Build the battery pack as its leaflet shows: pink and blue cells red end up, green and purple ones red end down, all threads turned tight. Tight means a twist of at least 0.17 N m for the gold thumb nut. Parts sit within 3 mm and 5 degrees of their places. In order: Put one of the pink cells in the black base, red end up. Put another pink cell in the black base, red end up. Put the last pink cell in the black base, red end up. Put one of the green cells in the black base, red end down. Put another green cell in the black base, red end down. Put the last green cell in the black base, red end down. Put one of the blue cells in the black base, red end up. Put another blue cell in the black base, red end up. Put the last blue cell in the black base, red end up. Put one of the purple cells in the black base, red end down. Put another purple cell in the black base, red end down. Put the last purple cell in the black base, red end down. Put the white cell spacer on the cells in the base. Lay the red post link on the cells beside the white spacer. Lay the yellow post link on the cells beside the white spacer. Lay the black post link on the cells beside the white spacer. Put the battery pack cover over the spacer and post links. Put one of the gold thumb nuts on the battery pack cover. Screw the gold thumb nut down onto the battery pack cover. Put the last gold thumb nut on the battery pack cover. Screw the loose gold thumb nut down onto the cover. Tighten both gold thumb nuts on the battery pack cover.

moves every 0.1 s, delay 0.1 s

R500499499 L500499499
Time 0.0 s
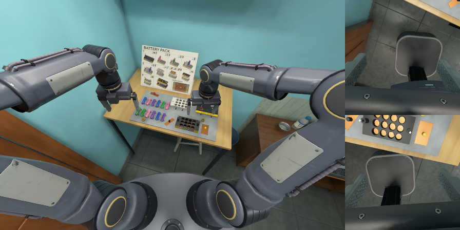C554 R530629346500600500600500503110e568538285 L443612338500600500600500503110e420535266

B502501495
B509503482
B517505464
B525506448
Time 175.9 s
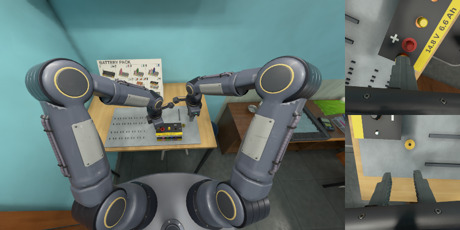C554 R521656358500600500483500599034e558549308 L475663345500600500505500400000e435549305

L499504499500564500500
L499504498500564500500
L499504498500563500500
L499504498500564500500
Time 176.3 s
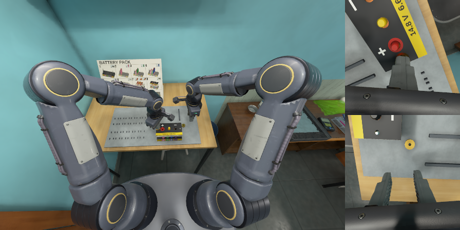C554 R521656358500600500483500599034e558549308 L475663345500600500425500434000e428553308

L499504499500562500500
L499504499500563500500
L499504499500563500500
L499504499500564500500
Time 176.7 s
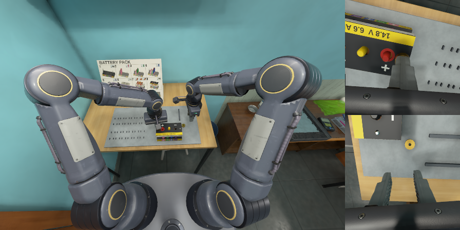C554 R521655358500600500483500599034e558549308 L475663345500600500400500506000e421558311

L499504499500563500500
L500504499500560500500
L500504499500538500500
L499504499500515500500
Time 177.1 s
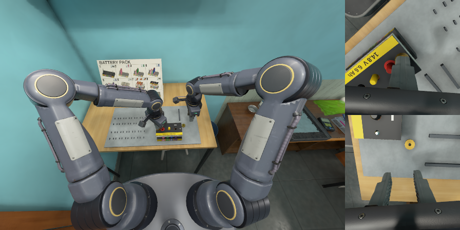C554 R521655358500600500483500599034e558549308 L475663345500600500432500573000e417562313

hold
hold
R498494500 L499498498499496499500
R496493501 L498492497498491499531
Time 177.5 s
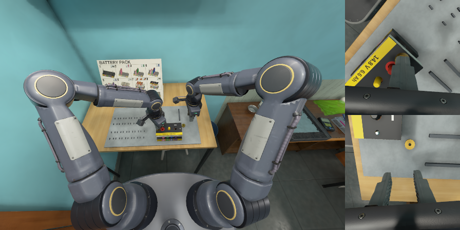C554 R521655358500600500483500599034e558549308 L475663344500600499432501573000e416562313

R492510503 L497488496495480498500
R489531504 L497489494493470497500
R487542506e480520526 L496493494492464498500
R487540505 L496495493491462499500
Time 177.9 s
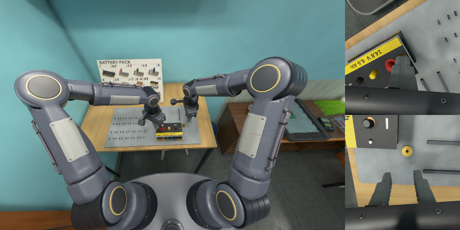C554 R516667360500600499483501599034e553554314 L473659342506599490407509534015e414560310

R490531503 L495496493491461501500
R493520502 L495497494492461502500
R497509501 L495498494492461503500
L495497494493461504500
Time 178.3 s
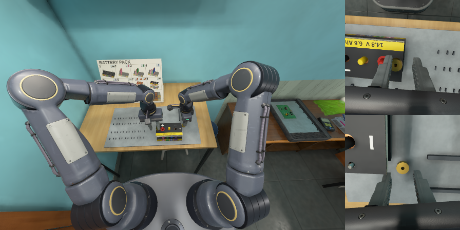C554 R513675361500600499483501599034e549559320 L471658340511598483402508484031e414557307

L495497494493461506500
L495498494494461506500
R500500499 L495498495494460505500
L495498495495461504500
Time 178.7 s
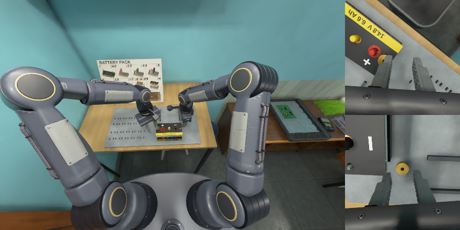C554 R513675361500600500483500599034e549559320 L469657338514597481427497432031e416553304

L495498495496461504500
L495498495497460504500
L495497497499460504500
L495498497500461504500
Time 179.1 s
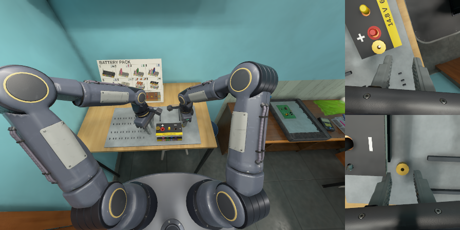C554 R513675361500600500483500599034e549559320 L466656337518598488484491402031e418549298

L495498497502460504500
L494498497503460503500
L494498498504462503500
L494498498505466502500
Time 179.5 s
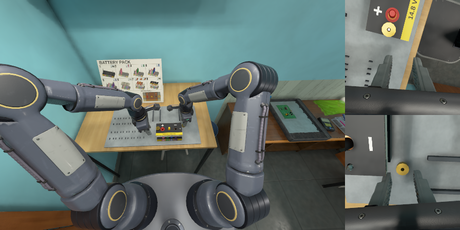C554 R513675361500600500483500599034e549559320 L464656336517599501534495406031e421543290

L496498498504474501500
L498499499503483501500
L499500499502491501500
hold
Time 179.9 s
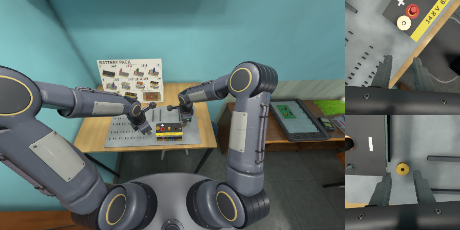C554 R513675361500600500483500599034e549559320 L463655336514598510559500419031e424540286

L500499499
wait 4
L501499499
hold
hold
hold
R500505499
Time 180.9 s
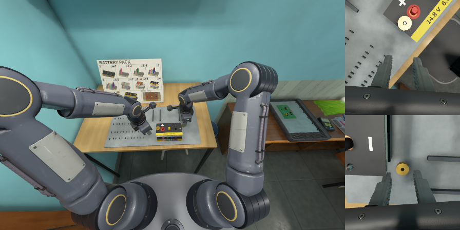C554 R513675361500600500483500599034e549559320 L463655336514598510559500419031e424540286

R500511499
R501516499
R501518499
R500515500
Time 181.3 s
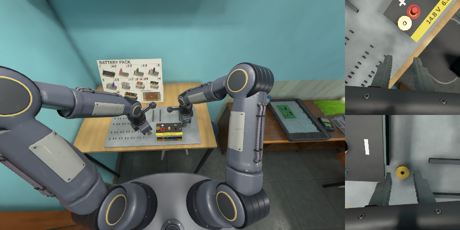C554 R513680361500600500483500599034e547563323 L463655336514598510559500419031e424540286

R500511499
R500505499
hold
R500500499
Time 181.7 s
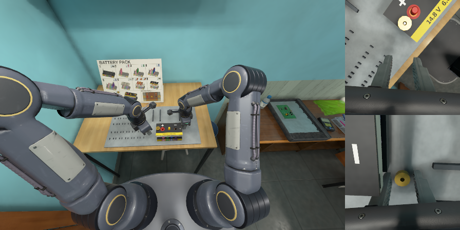C554 R513684361500600500483500599034e546565324 L463655336514598510559500419031e424540286

hold
hold
hold
R500499499501500500466
hold
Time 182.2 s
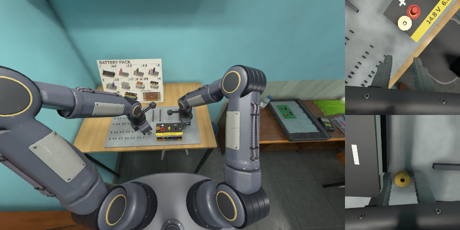C554 R513684361500600500483500599034e546565324 L463655336514598510559500419031e424540286

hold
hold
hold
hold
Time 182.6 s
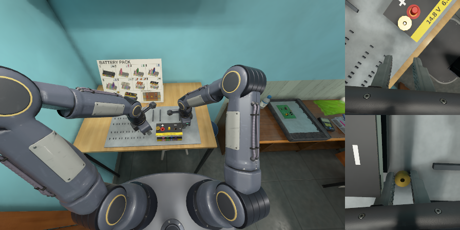C554 R513684361500600500483500599023e546564324 L463655336514598510559500419031e424540286

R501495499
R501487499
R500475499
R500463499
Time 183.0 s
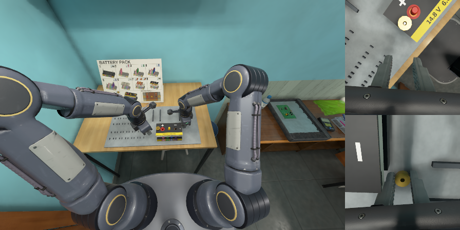C554 R513681361500600500483500599023e548561322 L463655336514598510559500419031e424540286

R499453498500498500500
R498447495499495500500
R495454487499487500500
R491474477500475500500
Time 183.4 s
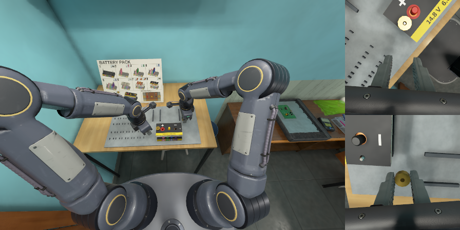C554 R513661360500600500478500597023e553552312 L463655336514598510559500419031e424540286

R489491471500469500500
R489502472500470500500
R490506477500476500500
R493506484500482500500
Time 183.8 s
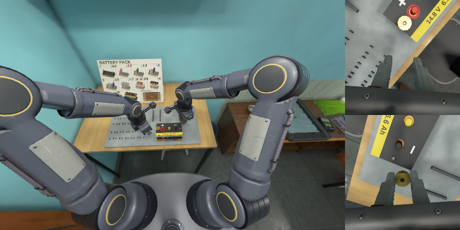C554 R508658348500600501437500578023e554549309 L463655336514598510559500419031e424540286

R496503490500489500500
R499501495
hold
hold
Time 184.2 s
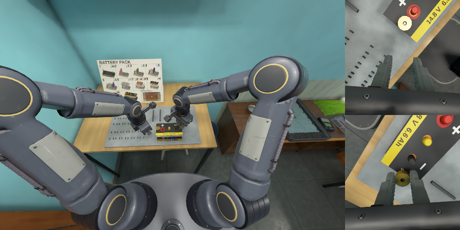C554 R507659346500600500430500571023e554549309 L463655336514598510559500419031e424540286

R500504499
R500508499
R500510499
R500508499
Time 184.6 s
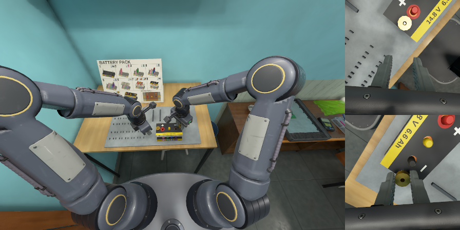C554 R507662346500600500430500571023e553551311 L463655336514598510559500419031e424540286

R500507499
R500506499500504500500
R500503499500521500500
R500501500500539500500
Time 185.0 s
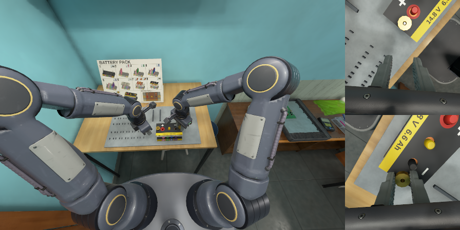C554 R506664346500600500439500580022e551551312 L463655336514598510559500419031e424540286

R500501500500548500500
R500501500500551500500
R501501500500550500500
R501501500500550500500
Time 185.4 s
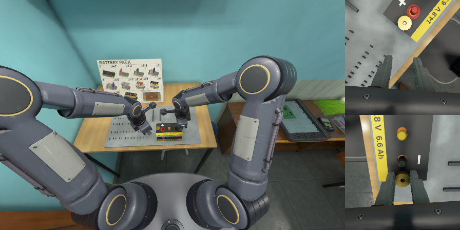C554 R506664346500600500514500599022e546549309 L463655336514598510559500419031e424540286

R501501500500551500500
R501501499500548500510
R501501499500530500509
hold
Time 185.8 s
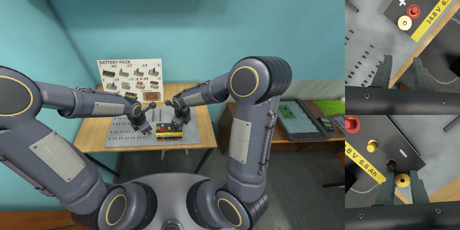C554 R507664346500600500564500577026e540547306 L463655336514598510559500419031e424540286

hold
hold
R500499499
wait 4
R501493499
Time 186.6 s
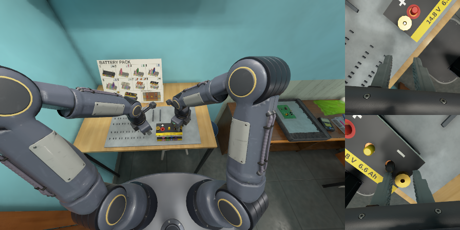C554 R507665346500600500564500577031e540547306 L463655336514598510559500419031e424540286

R501487498500497500500
R501489498501478500500
R501496499500458500500
R500499500500449500500
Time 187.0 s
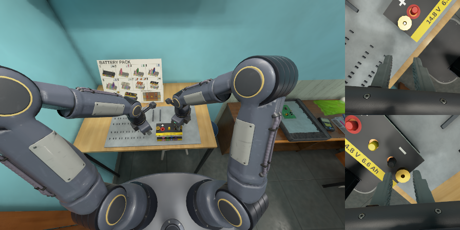C554 R507661346500600500537500593031e544546306 L463655336514598510559500419031e424540286

R500500500500447500469
R501499499500447500500
R501500499500447500500
R500500499500447500500
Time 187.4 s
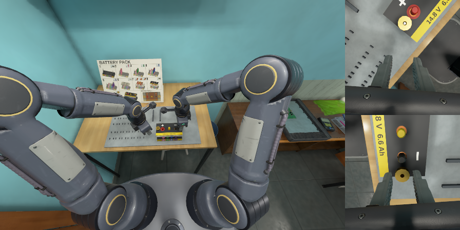C554 R507661346500600500470500596023e551549309 L463655336514598510559500419031e424540286

R500500499500446500500
R500499499500446500500
R500499499500446500500e512507506
R500499499500447500500
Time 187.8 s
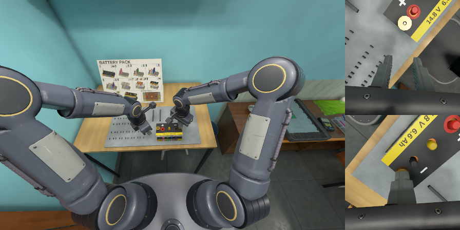C554 R507661346500600500407500538000e557552312 L463655336514598510559500419031e424540286

R500499499500446500500
R500500499500445500500
R500500499500449500500
R500502499500468501500
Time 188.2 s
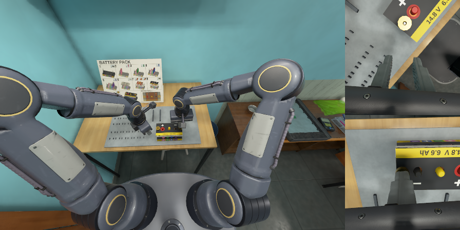C554 R507661346500600500405500470000e562556315 L463655336514598510559500419031e424540286

R500505499500492501500
R500504499500523500500
R500502499500548500500
R500502499500560500500
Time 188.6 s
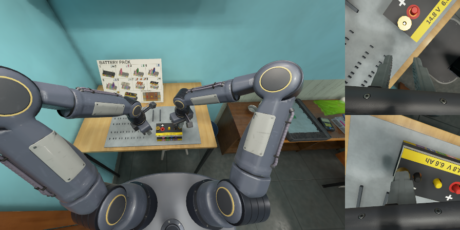C554 R507662346500600500403500474000e560555315 L463655336514598510559500419031e424540286

R500502499500562500500
R500502498500562500500
R500502498500563500500
R500502499500564500500
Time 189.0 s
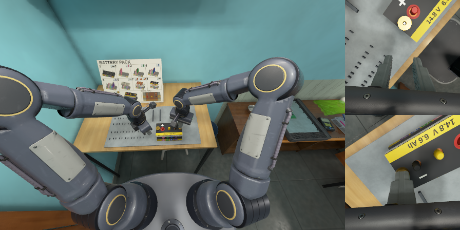C554 R507662346500600500419500558000e554551311 L463655336514598510559500419031e424540286

R500502499500562500500
R500502499500564500500
R500502499500564500500
R500502499500563500500
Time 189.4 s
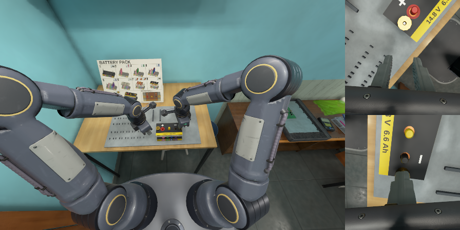C554 R507662346500600500494500600000e547548308 L463655336514598510559500419031e424540286

R500502499500563500500
R500502499500562500500
R500502499500563500500e475495490
R500502498500563500500
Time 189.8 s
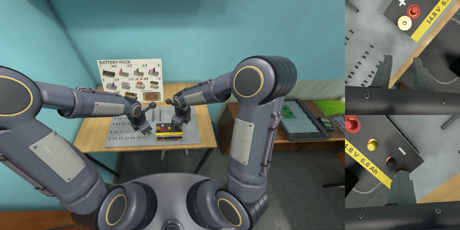C554 R507662346500600500575500567000e538545304 L463655336514598510559500419031e424540286

R500502498500563500500
R500502498500563500500
R500502499500564500500
R500502499500563500500
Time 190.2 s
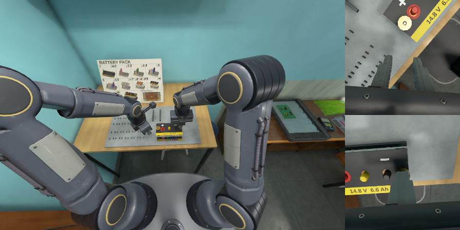C554 R507662346500600500598500483000e529544300 L463655336514598510559500419031e424540286

R500502499500562500500
R501502499500563500500
R501502499500563500500
R501502498500562500500
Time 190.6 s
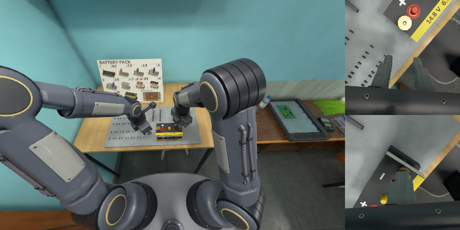C554 R507662346500600500538500408000e519545295 L463655336514598510559500419031e424540286

R501502498500563500500
R501502498500563500500
R501502498500563500500
R500502498500563500500
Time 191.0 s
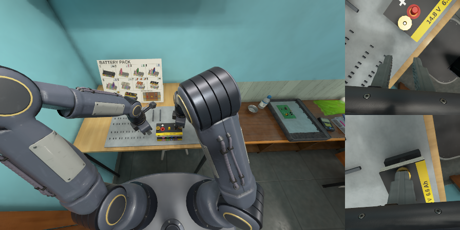C554 R507662346500600500452500412000e508548291 L463655336514598510559500419031e424540286

R500502498500559500500
R500502499500537500500
R500502499500515500500
hold
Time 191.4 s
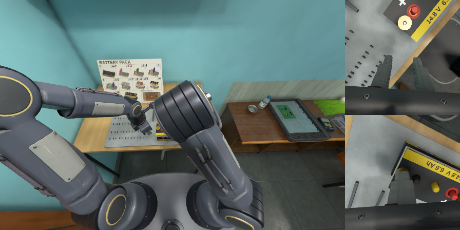C554 R507662346500600500413500451000e501551288 L463655336514598510559500419031e425540286

R501502499
hold
R501499499
R501497499500497500500
R501496499500476500500
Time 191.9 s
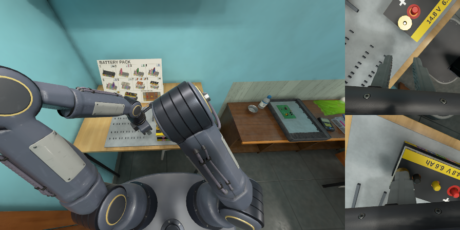C554 R507662346500600500413500450000e501551288 L463655336514598510559500419031e424540286

R500497499500453500500
R500499500501441500500
R500499500500438500500
R501499499500440500500
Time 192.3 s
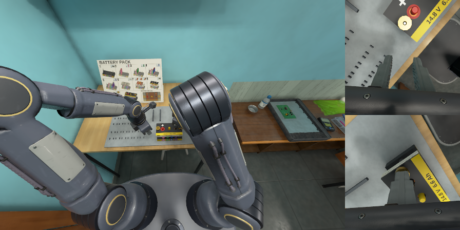C554 R507661346500600500473500404000e511546291 L463655336514598510559500419031e424540286

R501499499500439501500
R501499499500439500500
R501499499500438500500
R500500499500440500500
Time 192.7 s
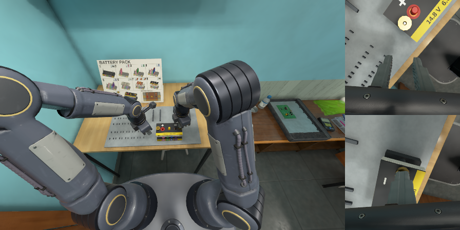C554 R507661346500600500567500426000e522544296 L463655336514598510559500419031e424540286

R500500499500439500500
R500499499500439500500
R501499499500438500500
R501499499500438500500
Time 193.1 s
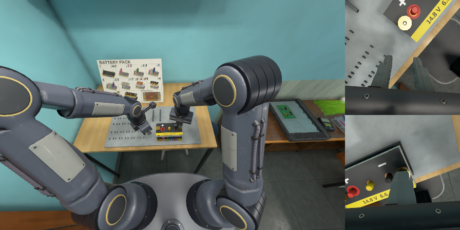C554 R507661346500600500600500496000e532544300 L463655336514598510559500419031e424540286

R501500499500440500500
R500500499500440500500
R500500499500439500500e516504509
R500499499500440500500
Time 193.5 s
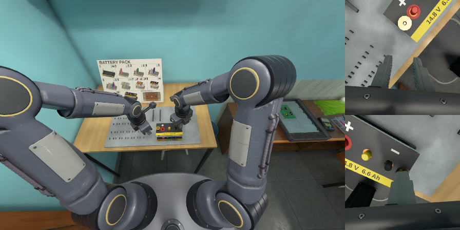C554 R507661346500600500558500582000e541545304 L463655336514598510559500419031e424540286

R500499499500439500500
R501500499500438500500
R501500499500440500500
R500500499500439500500
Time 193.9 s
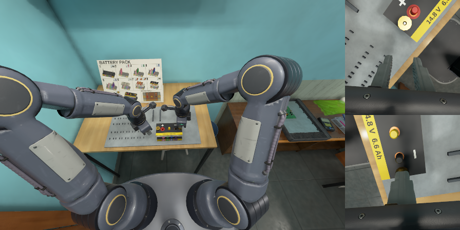C554 R507661346500600500482500598000e549548308 L463655336514598510559500419031e424540286

R500499499501439500500
R500499499501439500500
R500499499500438500500
R500500499500439500500
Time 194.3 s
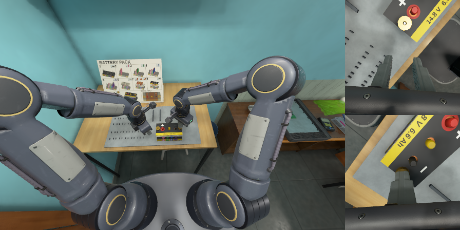C554 R507661346500600500408500538000e556552312 L463655336514598510559500419031e424540286

R500500499500439500500
R501500499500438500500
R500500499500443500500
R500502499500464500500
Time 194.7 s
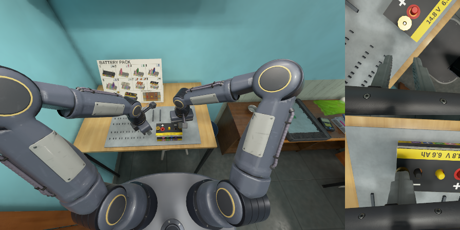C554 R507661346500600500407500464000e562556315 L463655336514598510559500419031e424540286

R500504499500490500500
R500504499500522500500
R500502499500548500500
R500502499500560500500
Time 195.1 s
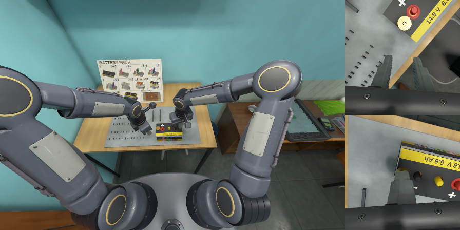C554 R507662346500600500401500484000e560556315 L463655336514598510559500419031e424540286

R501502499500563500500
R501502499500563500500
R501502499500563500500
R500502498500563500500
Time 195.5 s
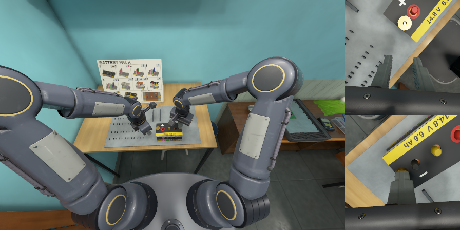C554 R507662346500600500426500567000e554551312 L463655336514598510559500419031e424540286

R500502498500563500500
R500502498500564500500
R500502498500563500500e477493491
R500502498500562500500
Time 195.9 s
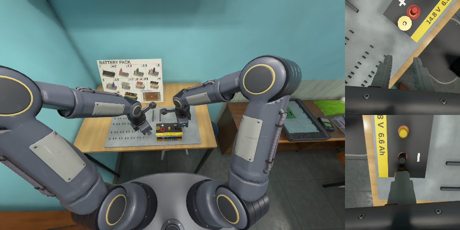C554 R507662346500600500506500600000e546548308 L463655336514598510559500419031e424540286

R500502499500563500500
R500502499500564500500
R500502499500562500500
R500502499500562500500
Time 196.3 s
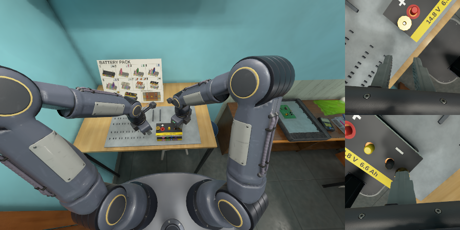C554 R507662346500600500582500558000e538545304 L463655336514598510559500419031e424540286

R500502499500563500500
R501502499500563500500
R501502499500563500500
R501502499500563500500
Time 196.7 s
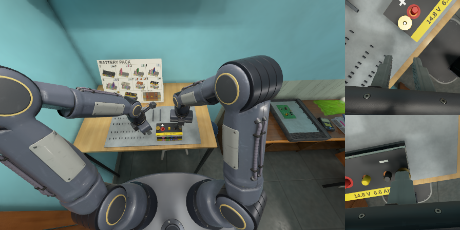C554 R507662346500600500596500472000e529544300 L463655336514598510559500419031e424540286

R501502499500563500500
R501502499500564500500
R501502498500563500500
R501502498500563500500e469507489
